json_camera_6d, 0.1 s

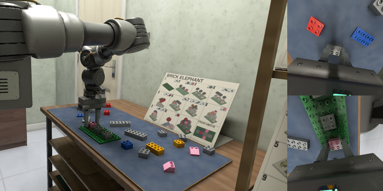R -231 123 882, -9 98 20, -75 7 -66, 41. L -281 79 1122, -7 98 19, -88 3 -47, 31. Base. Camera 1127, 8 -98 -19
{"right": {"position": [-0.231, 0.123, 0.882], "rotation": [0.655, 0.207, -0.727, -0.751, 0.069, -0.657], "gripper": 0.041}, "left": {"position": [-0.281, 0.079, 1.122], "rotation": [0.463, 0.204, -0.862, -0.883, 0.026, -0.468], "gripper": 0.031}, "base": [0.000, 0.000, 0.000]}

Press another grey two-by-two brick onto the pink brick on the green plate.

{"right": {"position": [-0.229, 0.112, 0.880], "rotation": [0.658, 0.206, -0.724, -0.748, 0.069, -0.660], "gripper": 0.041}, "left": {"position": [-0.279, 0.067, 1.116], "rotation": [0.474, 0.212, -0.854, -0.877, 0.030, -0.480], "gripper": 0.000}, "base": [0.000, 0.000, 0.000]}
